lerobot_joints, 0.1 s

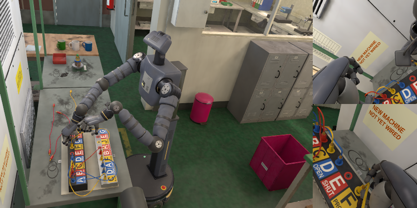R joints 64 -3 -71 54 40 -55 44, 654 127 82, -5 16 -99, 96 30 0, 7, tips 18 31 107, 18 63 108, 7 43 74, -10 40 65, -21 39 59. L joints 36 37 -23 118 21 -83 20, 596 254 255, 36 17 -92, -93 18 -33, 36, tips 15 -12 111, 15 -81 112, 6 -44 74, -10 -40 66, -21 -39 60. Torso joints 780. Base. Camera 873 1341 1237, -45 -70 -55, -88 45 14
{"right_j1.pos": 63.7, "right_j2.pos": -3.3, "right_j3.pos": -71.1, "right_j4.pos": 53.8, "right_j5.pos": 40.0, "right_j6.pos": -54.8, "right_j7.pos": 44.4, "right_grip.pos": 8, "right_thumb_x.pos": 17.5, "right_thumb_y.pos": 30.9, "right_thumb_z.pos": 106.7, "right_index_x.pos": 18.3, "right_index_y.pos": 63.2, "right_index_z.pos": 108.4, "right_middle_x.pos": 6.7, "right_middle_y.pos": 43.2, "right_middle_z.pos": 73.7, "right_ring_x.pos": -9.8, "right_ring_y.pos": 40.5, "right_ring_z.pos": 65.5, "right_little_x.pos": -21.1, "right_little_y.pos": 38.6, "right_little_z.pos": 59.1, "left_j1.pos": 36.0, "left_j2.pos": 37.2, "left_j3.pos": -22.7, "left_j4.pos": 118.4, "left_j5.pos": 20.9, "left_j6.pos": -82.8, "left_j7.pos": 20.4, "left_grip.pos": 37, "left_thumb_x.pos": 14.9, "left_thumb_y.pos": -11.9, "left_thumb_z.pos": 111.4, "left_index_x.pos": 14.8, "left_index_y.pos": -81.5, "left_index_z.pos": 111.9, "left_middle_x.pos": 6.0, "left_middle_y.pos": -43.8, "left_middle_z.pos": 74.4, "left_ring_x.pos": -9.9, "left_ring_y.pos": -40.0, "left_ring_z.pos": 66.1, "left_little_x.pos": -21.4, "left_little_y.pos": -39.1, "left_little_z.pos": 59.7, "t1.pos": 780.4, "forward.pos": 0.0, "left.pos": 0.0, "turn_left.pos": 0.0}

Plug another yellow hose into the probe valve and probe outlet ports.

{"right_j1.pos": 63.6, "right_j2.pos": -3.4, "right_j3.pos": -71.0, "right_j4.pos": 53.6, "right_j5.pos": 40.2, "right_j6.pos": -54.8, "right_j7.pos": 44.2, "right_grip.pos": 8, "right_thumb_x.pos": 18.2, "right_thumb_y.pos": 30.5, "right_thumb_z.pos": 106.9, "right_index_x.pos": 18.3, "right_index_y.pos": 63.3, "right_index_z.pos": 108.4, "right_middle_x.pos": 5.7, "right_middle_y.pos": 43.2, "right_middle_z.pos": 74.7, "right_ring_x.pos": -9.9, "right_ring_y.pos": 39.8, "right_ring_z.pos": 66.0, "right_little_x.pos": -20.8, "right_little_y.pos": 38.6, "right_little_z.pos": 59.4, "left_j1.pos": 35.9, "left_j2.pos": 37.3, "left_j3.pos": -22.6, "left_j4.pos": 118.4, "left_j5.pos": 21.0, "left_j6.pos": -82.7, "left_j7.pos": 20.4, "left_grip.pos": 37, "left_thumb_x.pos": 14.3, "left_thumb_y.pos": -12.3, "left_thumb_z.pos": 110.7, "left_index_x.pos": 14.8, "left_index_y.pos": -81.3, "left_index_z.pos": 111.8, "left_middle_x.pos": 6.4, "left_middle_y.pos": -43.9, "left_middle_z.pos": 73.9, "left_ring_x.pos": -10.0, "left_ring_y.pos": -39.9, "left_ring_z.pos": 66.1, "left_little_x.pos": -21.2, "left_little_y.pos": -39.2, "left_little_z.pos": 59.8, "t1.pos": 780.4, "forward.pos": -0.1, "left.pos": 0.0, "turn_left.pos": 0.0}
